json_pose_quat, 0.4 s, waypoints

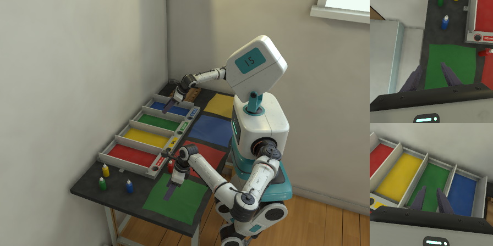R 489 -408 946, 57 -10 -82, -17 -99 0, 35. L 473 254 960, 34 -6 -94, -18 -98 -1, 64. Base. Camera 454 1217 2058, -4 -80 -60, -100 5 1
{"right": {"position": [0.489, -0.408, 0.946], "rotation": [0.026, 0.950, -0.082, 0.300], "gripper": 0.035}, "left": {"position": [0.473, 0.254, 0.960], "rotation": [0.013, 0.981, -0.088, 0.173], "gripper": 0.064}, "base": [0.000, 0.000, 0.000]}

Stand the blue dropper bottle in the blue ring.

{"right": {"position": [0.523, -0.276, 0.952], "rotation": [0.004, 0.954, -0.004, 0.300], "gripper": 0.038}, "left": {"position": [0.474, 0.254, 0.959], "rotation": [0.013, 0.981, -0.089, 0.173]}}
